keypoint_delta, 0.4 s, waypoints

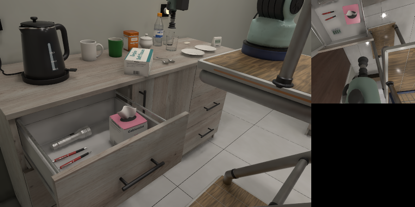R 57 110 699, 0 100 0, 71 0 70, 40. Camera 602, 3 47 88, 100 -7 0

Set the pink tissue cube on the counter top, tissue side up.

R437633520499501500499501500
